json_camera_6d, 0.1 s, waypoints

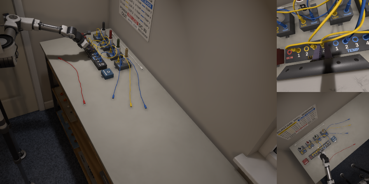R -350 -328 1938, 48 36 80, 51 63 -59, 11. Base. Camera 2047, 10 -72 -69
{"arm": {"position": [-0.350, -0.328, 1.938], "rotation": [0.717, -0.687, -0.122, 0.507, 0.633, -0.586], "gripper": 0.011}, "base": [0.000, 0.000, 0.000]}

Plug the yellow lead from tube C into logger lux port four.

{"arm": {"position": [-0.350, -0.328, 1.938], "rotation": [0.721, -0.683, -0.122, 0.508, 0.639, -0.578], "gripper": 0.022}, "base": [0.000, 0.000, 0.000]}
